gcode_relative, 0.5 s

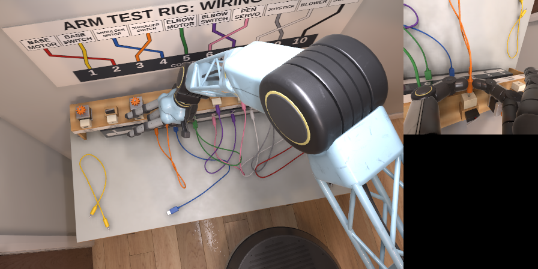R 729 350 140, 0 37 -93, 10 92 37, 7, tips 0 -17 157, 30 116 164, 0 13 160, -30 117 164. Base. Camera 362 338 1157, 28 -8 -96, -27 -96 0

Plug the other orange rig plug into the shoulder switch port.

G91 G1 X2.4 Y-1.1 Z0.4 A-0.2 B0.0 C-0.1 S0.0
